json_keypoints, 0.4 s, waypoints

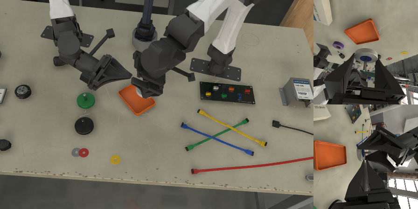R 288 10 139, 17 93 -31, 8 30 95, 5. L 300 72 110, 6 -56 -83, 98 21 -6, 59. Camera 812 151 819, -54 -4 -84, -21 97 9
{"right": {"points": [267.2, -101.7, 177.0, 287.1, 6.5, 127.5, 289.1, 14.1, 151.3]}, "left": {"points": [291.9, 139.3, 209.3, 338.0, 80.5, 107.5, 261.2, 64.3, 112.5]}}

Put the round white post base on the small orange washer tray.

{"right": {"points": [250.5, -166.2, 205.2, 285.2, -69.2, 136.7, 293.5, -50.8, 193.3]}, "left": {"points": [287.4, 127.2, 206.7, 330.8, 72.2, 103.4, 263.7, 57.7, 105.7]}}
